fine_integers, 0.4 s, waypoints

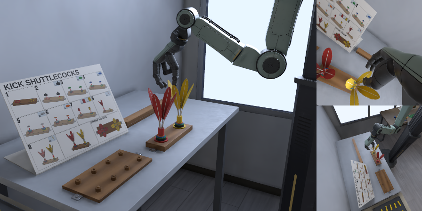R 388 276 1039, -22 -9 -97, 88 40 -24, 34, tips 19 30 149, 30 83 150, 9 83 150, -13 49 79. Base. Camera -632 945 1344, 81 -49 -31, -52 -85 1
38832,27627,103878,-16217,-25162,2975,3412,1919,2960,14861,3038,8287,15025,856,8278,15000,-1326,4854,7938,0,0,0

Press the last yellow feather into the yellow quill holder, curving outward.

41814,29196,110799,-16580,-25719,1627,3412,1910,2974,14860,2961,8288,15044,930,8278,14999,-1324,4854,7949,-3,-3,2
